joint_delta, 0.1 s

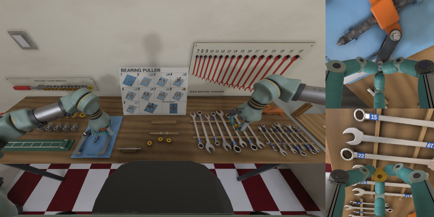R joints 114 66 -125 111 -112 89 -140, 440 -383 101, 0 0 -100, 92 -40 0, 19, tips 0 -17 146, 15 9 146, -16 9 146. L joints 70 60 -77 118 -137 110 22, 430 298 50, 0 0 -100, 100 0 0, 9, tips 0 12 132, 10 -6 133, -12 -7 133. Torso joints 331. Base. Head 0 46. Camera 121 0 568, 69 0 -73, 0 -100 0

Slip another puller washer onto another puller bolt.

R500500500500500500500485t499511495i487493493m514492493 L493498499497497493502491t500497498i497501498m504503497 B500500500
